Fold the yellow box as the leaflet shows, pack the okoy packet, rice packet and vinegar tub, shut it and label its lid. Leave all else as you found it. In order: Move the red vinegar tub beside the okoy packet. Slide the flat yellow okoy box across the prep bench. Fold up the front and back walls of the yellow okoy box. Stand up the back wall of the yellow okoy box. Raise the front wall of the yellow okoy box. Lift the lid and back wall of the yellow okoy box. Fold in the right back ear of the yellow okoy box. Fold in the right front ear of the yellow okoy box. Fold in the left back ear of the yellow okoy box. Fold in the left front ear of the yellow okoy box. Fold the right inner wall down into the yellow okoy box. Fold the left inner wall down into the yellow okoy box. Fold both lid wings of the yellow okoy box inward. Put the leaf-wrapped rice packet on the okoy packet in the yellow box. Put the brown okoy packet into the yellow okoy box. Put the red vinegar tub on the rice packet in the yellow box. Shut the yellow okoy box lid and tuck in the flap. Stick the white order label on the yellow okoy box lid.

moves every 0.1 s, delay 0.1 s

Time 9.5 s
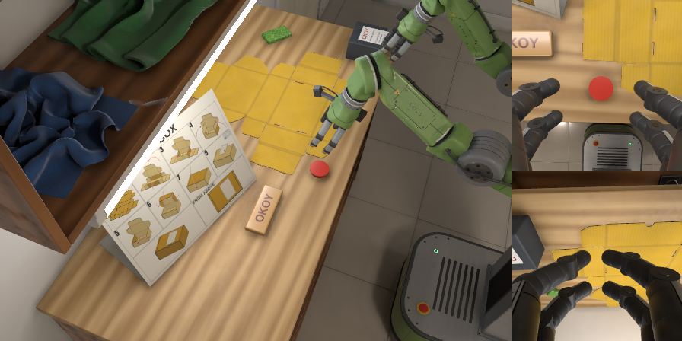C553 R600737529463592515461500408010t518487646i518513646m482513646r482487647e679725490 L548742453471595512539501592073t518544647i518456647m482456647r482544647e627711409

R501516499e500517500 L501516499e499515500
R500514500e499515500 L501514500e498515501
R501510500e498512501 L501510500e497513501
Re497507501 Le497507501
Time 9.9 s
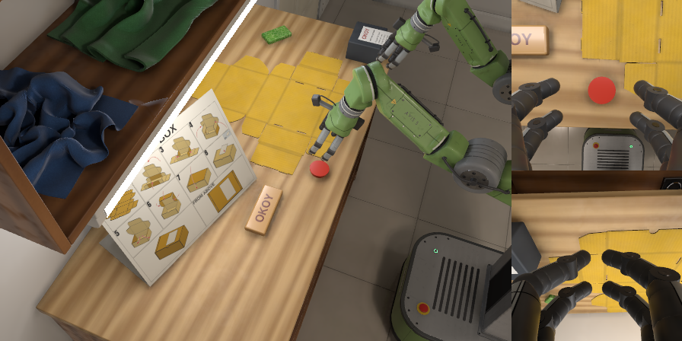C553 R600743529463592515461500408010t518487646i518513646m482513646r482487647e679731490 L548748453471595512539501592073t518544647i518456647m482456647r482544647e627717409

R501499499e498503501 L501499499e498502501
Re499500500
Re499500500 Le498500501
hold
hold
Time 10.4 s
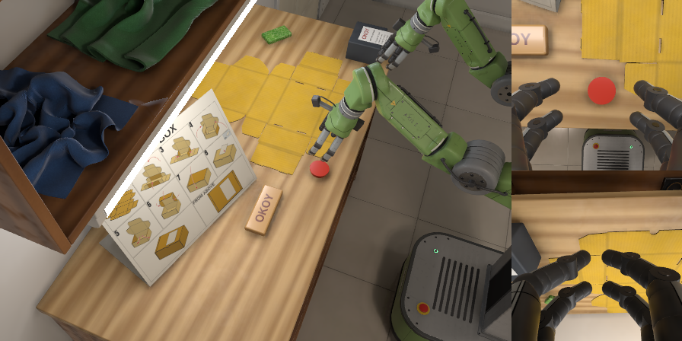C553 R600743529463591515461500408010t518487646i518513646m482513646r482487647e679732491 L548748453471595512539500592073t518544647i518456647m482456647r482544647e627718409

L501503500500500498500
L502523503497500492500
L502544505494500485500
L502552506493500481500
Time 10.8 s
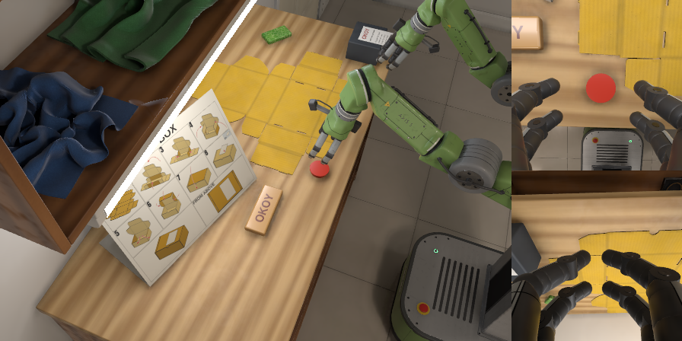C553 R601743529463591515461500408010t518487646i518513646m482513646r482487647e679732491 L548757454482598507539500592073t518544647i518456647m482456647r482544647e623717412

L500548504493500482500
L500541502496500488500
L501535500498500495500
L502526499
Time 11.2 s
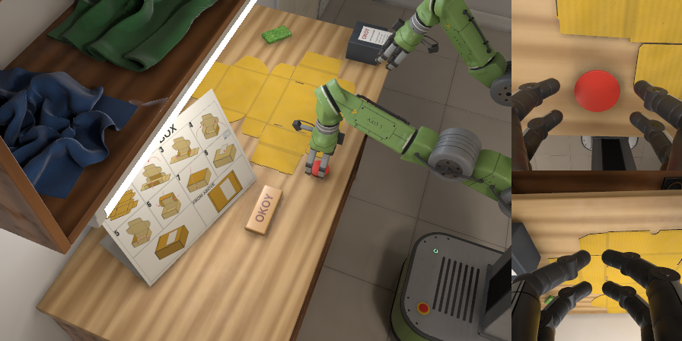C553 R600743529463592515461500408010t518487646i518513646m482513646r482487647e679732490 L548776455501600500539500592073t518544647i518456647m482456647r482544647e615716416

L503518499t500497500i500503500m500503500r500497500
L502509499t500492500i500508500m500508500r500492500
Lt500488500i500512500m500512500r500488500
L500501500t500488500i500512500m500512500r500488500
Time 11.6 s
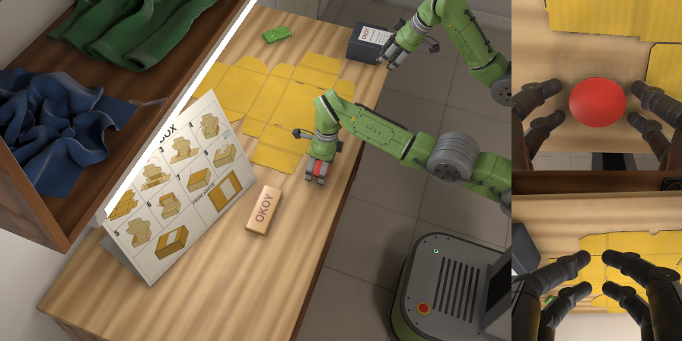C553 R601743529463591515461500408010t518487646i518513646m482513646r482487647e679732490 L549781455500600500539500592059t518536647i518462647m482462647r482538647e615719416

Lt500496499i500506499m500506499r500494499
Lt500484496i500523494m500523494r500477494
Lt500472490i500539485m500539485r500460485
Lt500471488i500539482m500539482r500461482
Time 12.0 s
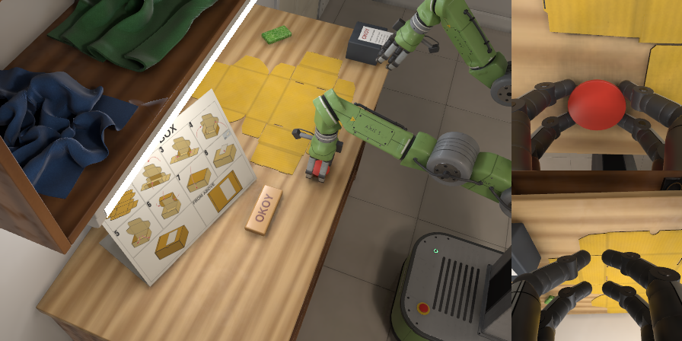C553 R600743529463591515461500408010t518487646i518513646m482513646r482487647e679732491 L549781455500600500539500592033t519525645i518476644m482476645r482524644e615719416

Lt500481493i500526490m500526490r500473490
Lt499489497i500517495m500517495r500483495
L500497499t499496500i500508499m500508499r500493499
L500488497t499499500i500504500m500504500r500496500e498499499
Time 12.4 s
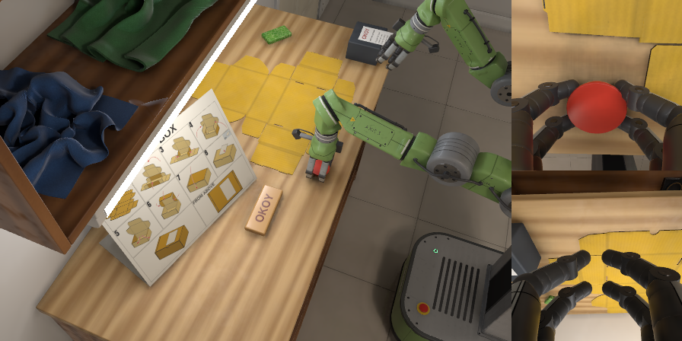C553 R600743529463591515461500408010t518487646i518513646m482513646r482487647e679732490 L549781455500600500539500592034t519525645i518475645m482476645r482525645e615719416

L498479491t499500500i500501500m500502500r500499500
L490478471t500501500i500499500m500500499r500501500
L481483451t500501500i500498500m500499500r500502500
L477491440t500501500i500497500m500498500r500502500
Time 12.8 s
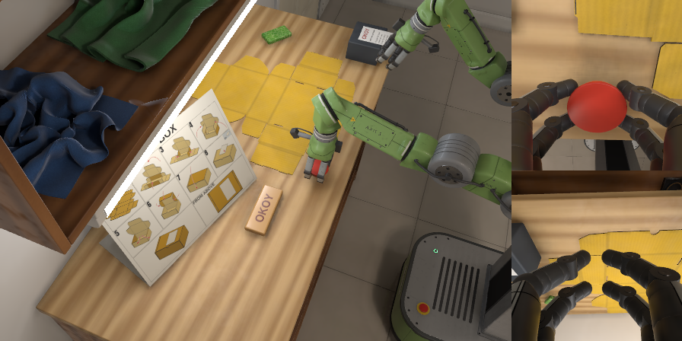C553 R600743529463591515461499408010t518487646i518513646m482513646r482487647e679732491 L544773445500600500539500592038t519527646i518473645m482474645r482527646e614717411

R500499499501500500500 L476497439t500502501i500498501m500497501r500502501
L477499441t500499500i500501500m500500501r500499500
L478500443t500498500i500503500m500503500r500497500e485501477
Re498500501 L480501448e485503479
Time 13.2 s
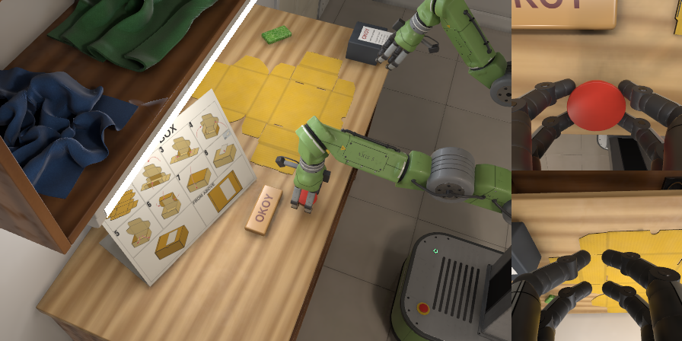C553 R600743529463591516461500408010t518487646i518513646m482513646r482487647e678732491 L534773420501600501539499592040t519528646i518472646m482472646r482528646e609717401

L483503454t500498500i500502500m500502500r500498500
L486508462i500501500m500501500r500499500
R502500499 L489515470t500499500
L495517483i500501500m500501500r500501500
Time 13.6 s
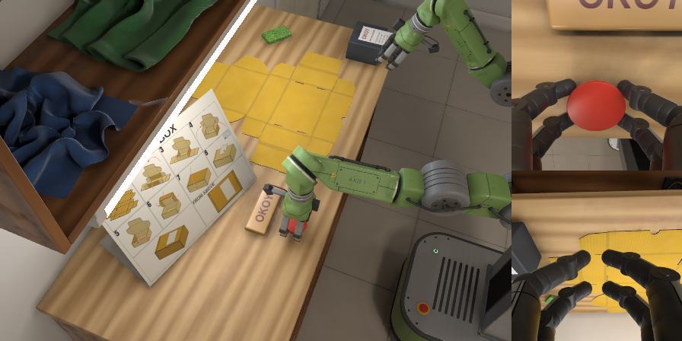C553 R600743529463591516461500408010t518487646i518513646m482513646r482487647e679732491 L527777403501600501539499592039t519527646i518472646m482472647r482527646e604718394

L499515494r500501500
L501509500i500501500m500501500r500499500
Lt500501500i500499500m500499500r500499500
L502500501m500498500r500501500
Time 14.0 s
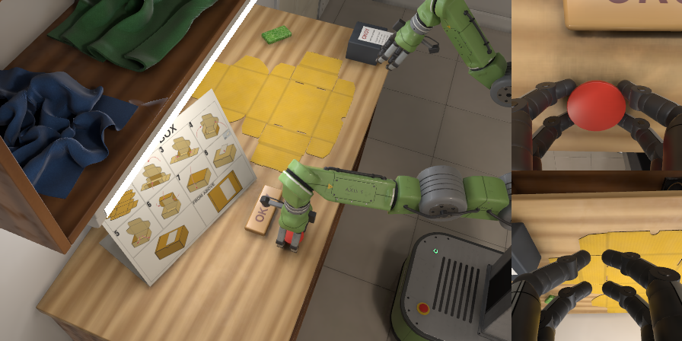C553 R600743529463591516461500408010t518487646i518513646m482513646r482487647e679732490 L527781402500600500539500592040t519527646i518472646m482472647r482528646e603720393

Lt500502500i500497500m500497500r500502500
Lt500503500i500497500m500497500r500503500
R501499500 Lt500506500i500493500m500493500r500507500
Lt500511500i500486500m500486500r500514500
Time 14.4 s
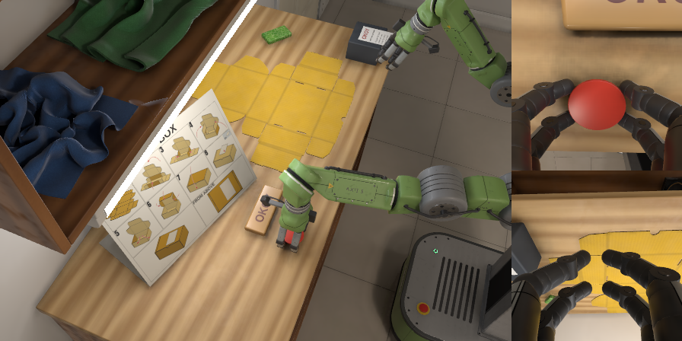C553 R600743529463591516461500408010t518487646i518513646m482513646r482487647e679732490 L527781402500600500539500592047t519531647i518468646m482469646r482531646e603720393

Lt500515500i500479500m500479500r500521500
L501500500t500515500i500477499m500477499r500523499
Lt500509500i500481498m500481498r500519498
Li500491499m500488498r500512498
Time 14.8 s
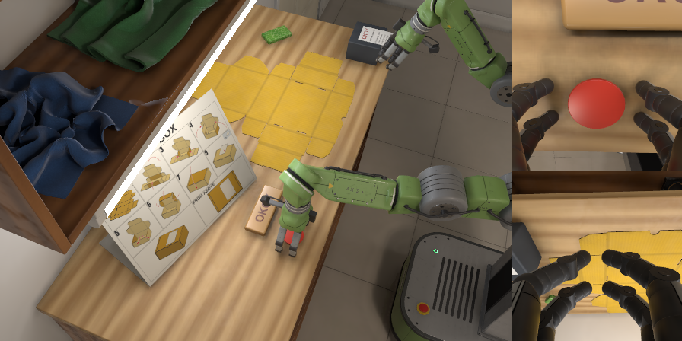C553 R600743529463591516461500408010t518487646i518513646m482513646r482487647e679732490 L527781402500600500539500592089t519548647i518444646m482445646r482555646e603720393

Li500503501m500498500r500498501
Li500509501m500507501r500492501
Lm500509501
Lt500490500i500517501m500519502r500483501
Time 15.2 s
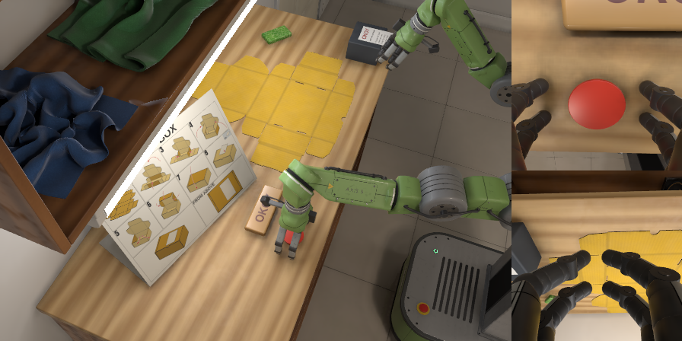C553 R600743529463591516461500408010t518487646i518513646m482513646r482487647e679732490 L527781402500600500539500592086t519549647i518448646m482447646r482552646e603720393

L501498500t500475497i500536497m500536497r500464497
L501493500t500464492i500551487m500550487r500450487
L501485500t500512500i500488500m500488500r500513500
L501474500t500525502i500473502m500471502r500527502
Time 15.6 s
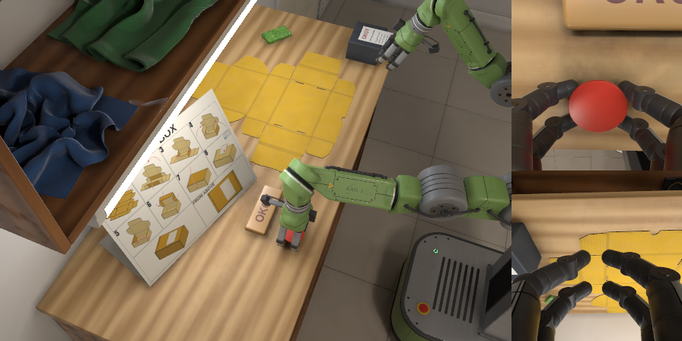C553 R600743529463591516461500408010t518487646i518513646m482513646r482487647e679732490 L527778402500600500539500592039t519529645i518474645m482476644r482527645e603718393

L502469500t499527501i500468501m500466501r500531501
L502478500t500508500i500488499m500488499r500512499
Lt500499500i500499500m500499500r500501500
L501499500i500504500m500504500r500496500
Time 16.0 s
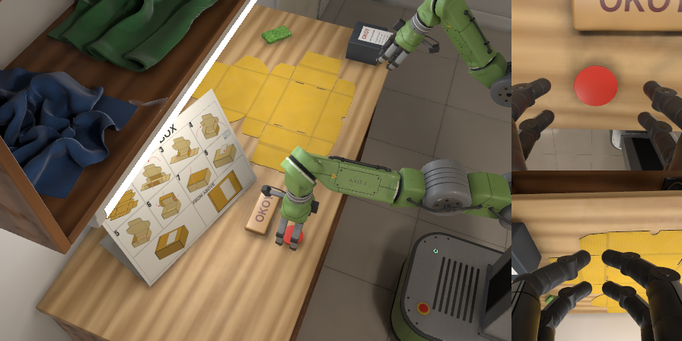C553 R600743529463591516461500408010t518487646i518513646m482513646r482487647e679732490 L527770402500600500539500592088t519552646i518448646m482448646r482553646e603714393

hold
R498500503500500501500 L501499505501500501500t500496500i500503500m500503500r500498500
R483503518501500503500e497500502 L504498530502500505500t500491500i500507500m500508500r500493500e508509511
R466508534502500505500e494496506 L506498558504500509500t500491500i500512500m500513500r500488500e515515522
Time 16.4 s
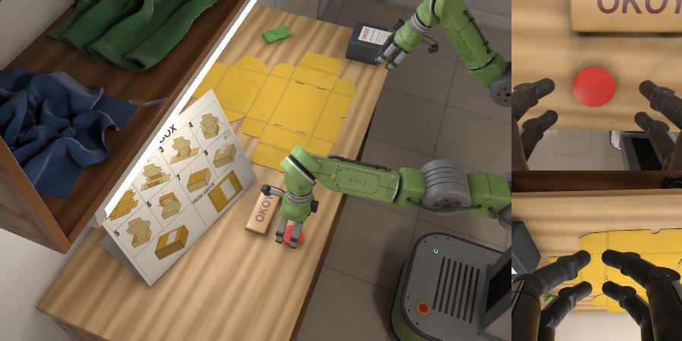C553 R597744531461591516461500408010t518487646i518513646m482513646r482487647e677732492 L527770406497600502539499592078t519546647i518452646m482452646r482548647e605715395

R457512543503500506500 L505499571505500512500t500492500i500512500m500513500r500488500
R455514543503500507500 L502499571505500513500t500495500i500512500m500512500r500488500
R455517540503500508500 L499499566505500512500t500492500i500512500m500512500r500488500
R456519536504500508500 L497499561506500512500t500489500i500512500m500512500r500488500
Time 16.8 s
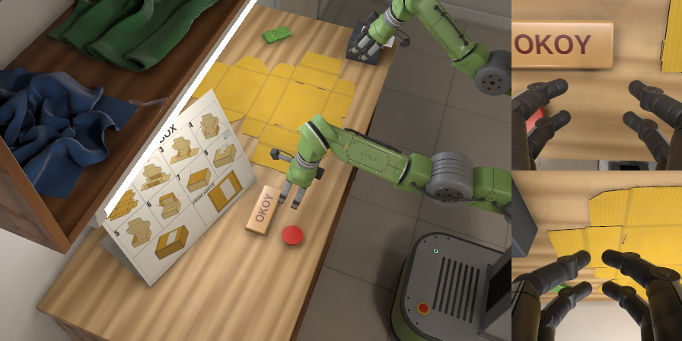C553 R578750549454587519461499408010t518487646i518513646m482513646r482487647e667729500 L527769436481598508539500592053t519536647i518467647m482468646r482533647e611721405

R457520533504500508500 L494498555506500513500t500488500i500512500m500512500r500488500
R457522530504500509500 L491498551506500513500t500488500i500512500m500511500r500488500
R456524528504500509500 L488499547506500513500t500488500i500512500m500511500r500488500
R456526527504500508500 L485500544506500513500t500488500i500505500m500504500r500494500
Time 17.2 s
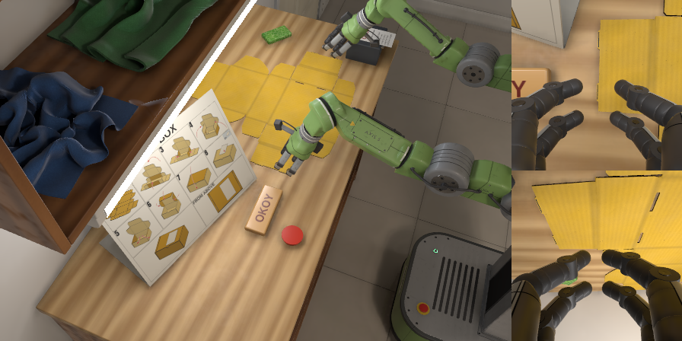C553 R559759562445581522462499408010t518487646i518513646m482513646r482487647e657729508 L523769458464592515539500592023t519521647i518482647m482482646r482519647e613724413

R456527524504500508500 L482499539506500513500t500495500i500505500m500505500r500494500
R457528521504501508500 L480499534505500513500m500502500r500497500
R461529517 L477500529505500513500t500493497i500513495m500513496r500487495
R468529513502500503500 L474500524506500513500t500498500i500501500m500502500r500499500
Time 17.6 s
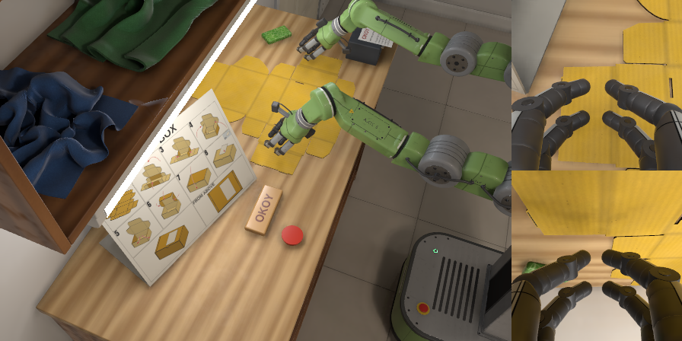C553 R541772572439575525462499408010t518487646i518513646m482513646r482487647e645722515 L514769474449583521538500592009t519514646i518489646m482488646r482511646e612724420

R483523506 L469504520505500511500t500494498i500508497m500507497r500492497
R496516499 L467509516504500509500t500502501i500495502m500496502r500505502
R503508497e499506499 L473515510502500506500t500502501
R504505497 L482521505i500495502
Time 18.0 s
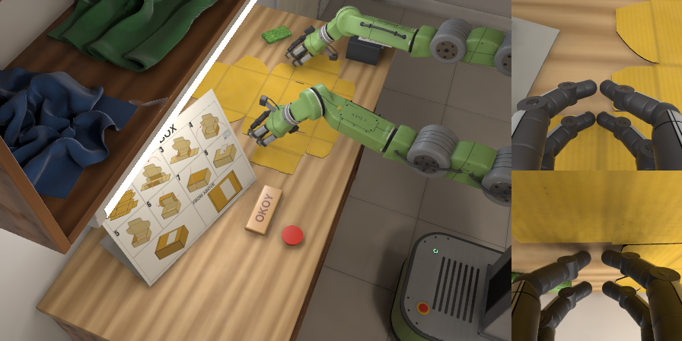C553 R536778574438574526462500408009t518487646i518512646m482513646r482487647e640718517 L501773482439575525538500592007t519512646i518489646m482489646r482511646e605720425

L491520500
Ri500501501 L498513498
R507505496 L506508495
R513505493t501500501 L512505493
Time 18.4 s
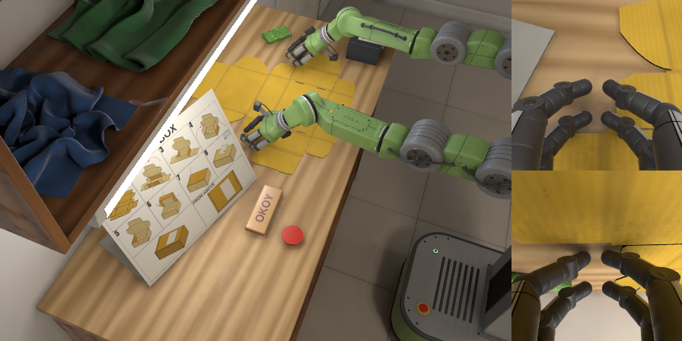C553 R537778574437574526462500408009t518487646i518512646m482513646r482487647e641720517 L499778483438574526538500592010t519513646i518487646m482488646r482513646e603720426

R517505489 L516505488m500499500
R519506486i500502501 L518505484
R521506482e518526486 L520505481500500499500
R523506478e521529484 L521505478
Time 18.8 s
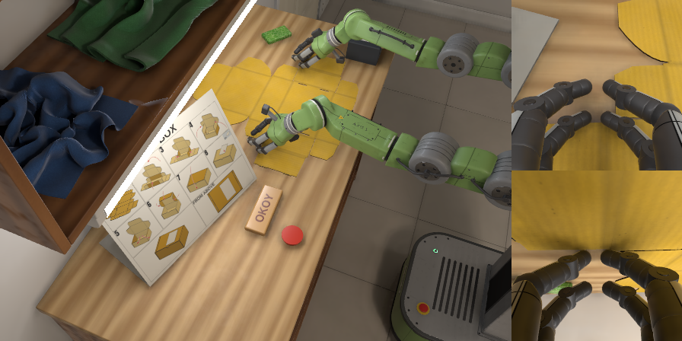C553 R543778569437573526462500408008t518487647i518512646m482513646r482487647e648730512 L506778478438574526539499592010t519513646i518487646m482487646r482512646e611729421

R525506475i500503501 L523505475r500502501
R526506473t501499500 L525505472
R528506471 L527505470
R528506468 L527505468499501499500e526523479
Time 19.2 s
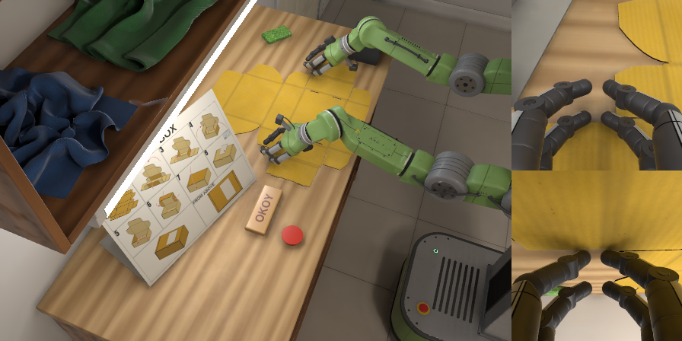C553 R554778559437573526462500408009t519487647i518512646m482513646r482487647e659740504 L516778468438574527539499592010t519513646i518487646m482487646r482513646e621737412

R528506467499501499500 L526505466
R527506466i500504502 L525505466r500501501
R526506466 L524505465
R524506466 L523506466
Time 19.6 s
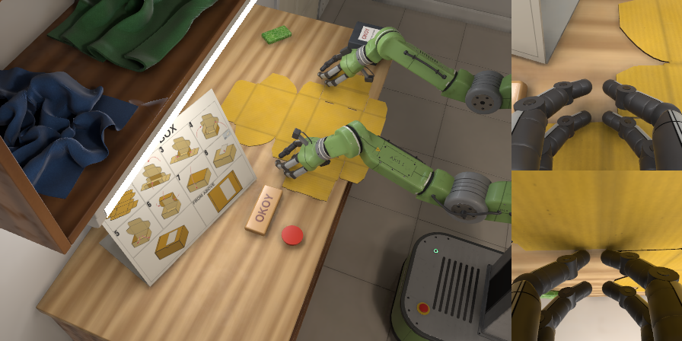C553 R564777546437573526461500408010t519486647i518512647m482513646r482487647e671748495 L526778455438574528540499592010t519513646i518487646m482487646r482514647e632744403

R523507468t500501499i500504501 L521506467
R521507470i500504501 L519505469
R518506473 L517505471r500499500
R515506477 L514505476
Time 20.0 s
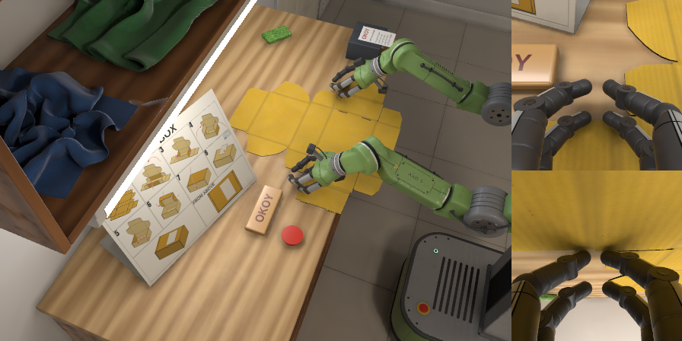C553 R572778534437573526461499408009t519487646i518512646m482513646r482487647e680751488 L534778443438574528540499592010t519513646i518487646m482487646r482515647e642748396

R509506486i500505502 L508505485r500498500
R503504495t500496501i500509502m500503501r500497500 L502503493t500503500i500497500m500496501r500501500
R498493500t500493501i500514502m500507501r500493500 L496489499t500509500i500491500m500490501r500507500
R496481499500499499500t500493500i500515501 L492474501500500499500i500491500m500488500r500509499
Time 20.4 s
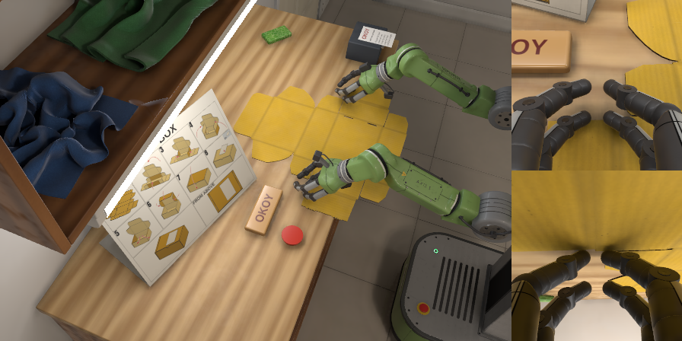C553 R574777531438574526461499408017t519484647i518517647m482516647r482484647e681751486 L535777440439574527540499592016t519517647i518484646m482484647r482517647e643747395

R503476489501495501500i500512501m500504500 L489474502510500496500m500493500r500507499
R515482475501490502500i500500499 L489488502521500492500m500498500r500502500
R526489457501488503500i500495499 L489497502529500489500m500501500
R532491443501487503500i500494499 L489500502533500487500
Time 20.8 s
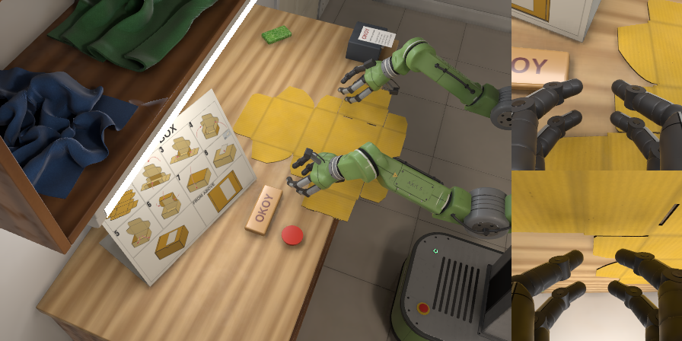C553 R578769521434572520471500404028t519480646i518524647m482519647r482480647e688751483 L530770442446571545538472588028t519522647i518478647m482477647r482523647e637744394

R532495438501487503500 L488501502535500487500
R528498438500487503500i500498500 L487501503536500487500
R522503436500488504500 L486502505536500487500
R518508435499488504500 L486503505536500487500
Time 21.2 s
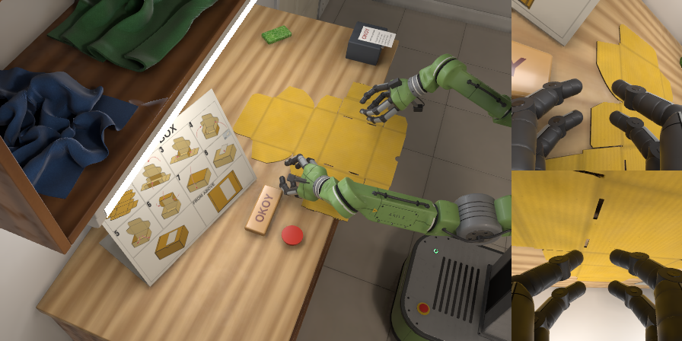C553 R589768495428568509488500401025t519480646i518520647m482520647r482480647e706753477 L525770445458550576528427563028t519522646i518478647m482478647r482522647e628744390

R514512440499488504500 L487503506535500487500
R511514452499489504500 L488503505533499488500
R508517471500492503500 L492501503521499492500
R506519488500496502500
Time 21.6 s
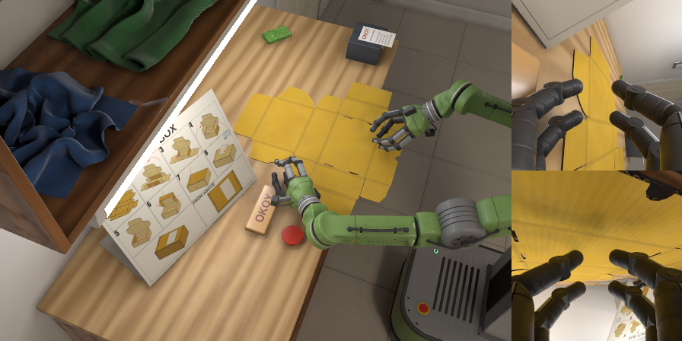C553 R594774475424565499502500400024t519480646i518520647m482520647r482480647e716754478 L520769447464520591514404526026t519522646i518480646m482478647r482522647e619744388

R504518497 L502503501502500499500
R503516499 Li500497500
R502513500 L502504501
R501510500
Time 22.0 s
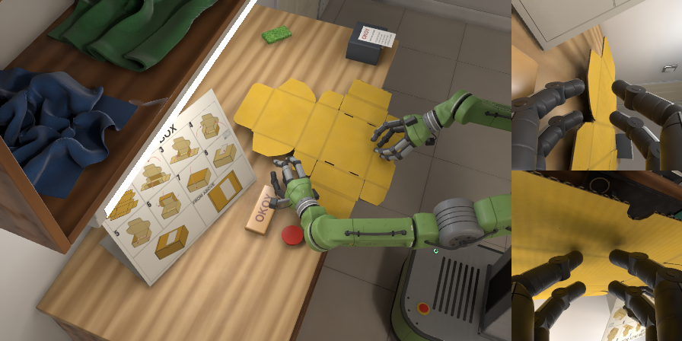C553 R595780474423564498503500400025t519480646i518520647m482520647r482480647e718755478 L520769447464519591513404525026t519522646i518480646m482478647r482522647e619744388

R500505500t500501501 Li500496501
Li500495501
hold
Li500495500
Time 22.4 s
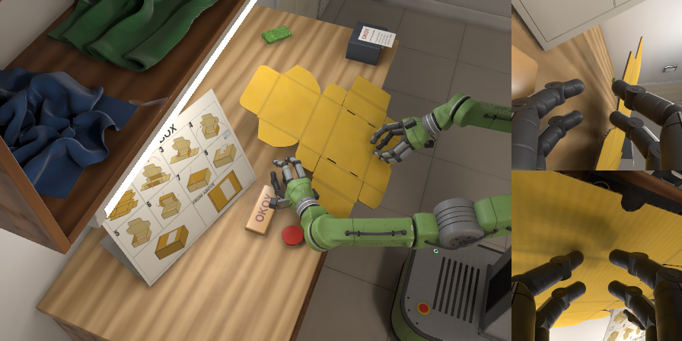C553 R595782474423564498503500400024t519480647i518520647m482520647r482480647e718755478 L520769447463519591513404525027t519522646i518479647m482478647r482522647e619744388

L503503503500501500500
L509500515499505503500i500495500
L514496528497510505500
R501500500 L512494537496514505500
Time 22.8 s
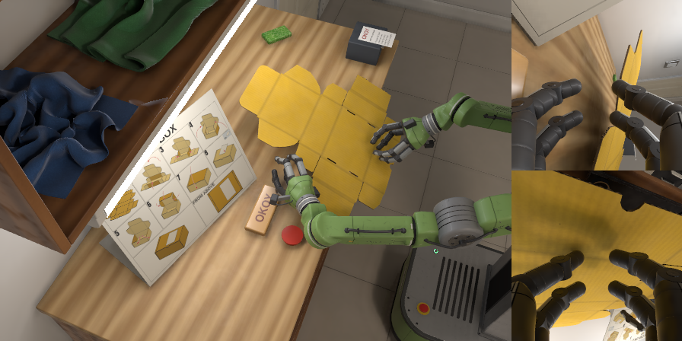C553 R595782474424564498503500400024t519480647i518520647m482520647r482480647e718755478 L523769453469520593518405527031t519522646i518475647m482478647r482522647e618743390

L506493540496516504500t500497500i500501500m500503500r500496500
L503493539496516503500t500495500i500509500m500505500r500494500
Rt500499499 L502495535496516502500i500512500m500505500r500494500
L503495532496515502500t500495500i500505500m500505500r500494500
